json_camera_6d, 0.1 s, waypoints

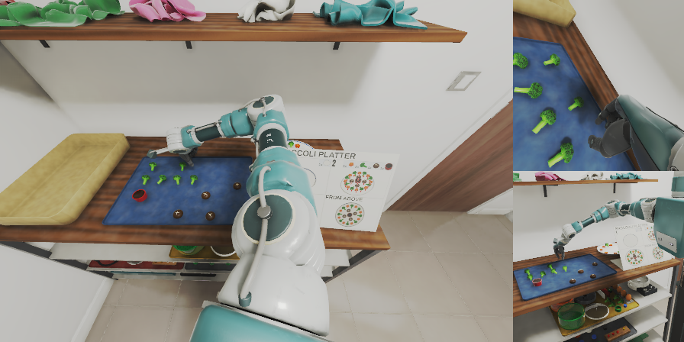R -304 -44 791, 10 63 77, -43 -68 60, 12, tips 15 28 124, 15 66 125, 6 44 74, -10 40 66, -21 39 60. Base. Head -76 48. Camera 641, 0 -67 -75
{"arm": {"position": [-0.304, -0.044, 0.791], "rotation": [-0.899, 0.389, -0.199, -0.426, -0.676, 0.602], "gripper": 0.012, "thumb": [0.015, 0.028, 0.124], "index": [0.015, 0.066, 0.125], "middle": [0.006, 0.044, 0.074], "ring": [-0.010, 0.040, 0.066], "little": [-0.021, 0.039, 0.060]}, "base": [0.000, 0.000, 0.000], "head": [-1.325, 0.837]}

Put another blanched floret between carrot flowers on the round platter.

{"arm": {"position": [-0.364, -0.015, 0.778], "rotation": [-0.774, 0.511, -0.375, -0.632, -0.579, 0.516], "gripper": 0.012, "thumb": [0.015, 0.028, 0.125], "index": [0.015, 0.066, 0.125], "middle": [0.006, 0.044, 0.074], "ring": [-0.010, 0.041, 0.065], "little": [-0.021, 0.039, 0.060]}, "base": [0.000, 0.000, 0.000], "head": [-1.319, 0.838]}
